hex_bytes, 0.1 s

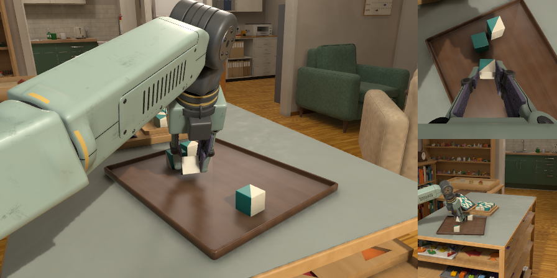R -37 223 540, -12 87 48, 97 0 22, 31. Base. Camera 272, -1 33 94, 100 2 0

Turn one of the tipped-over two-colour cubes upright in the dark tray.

7FE7FC8077F980E7FEA12800800800
